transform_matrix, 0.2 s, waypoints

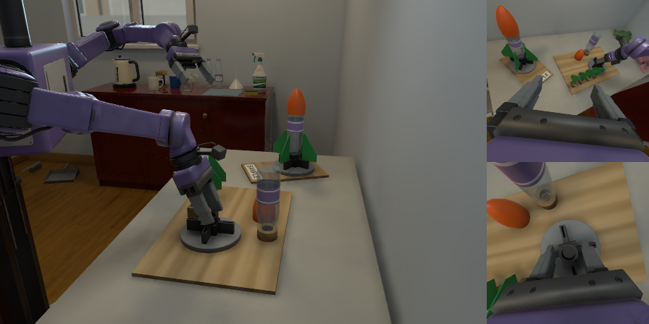R 504 -344 71, 35 -17 -92, -44 -90 0, 50. L 516 82 310, 41 -68 -61, -81 -58 10, 94. Base. Camera 437 -1103 486, 17 92 -36, 98 -18 0
right matrix: 0.825 -0.444 0.350 0.504 -0.409 -0.896 -0.173 -0.344 0.390 0.000 -0.921 0.071; gripper: 0.050
left matrix: 0.417 -0.811 0.410 0.516 -0.451 -0.577 -0.681 0.082 0.789 0.099 -0.606 0.310; gripper: 0.094
base: 0.000 0.000 0.000

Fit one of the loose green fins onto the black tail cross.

right matrix: 0.827 -0.441 0.347 0.504 -0.406 -0.897 -0.173 -0.345 0.388 0.002 -0.922 0.070
left matrix: 0.417 -0.811 0.410 0.516 -0.451 -0.577 -0.681 0.081 0.789 0.099 -0.607 0.310
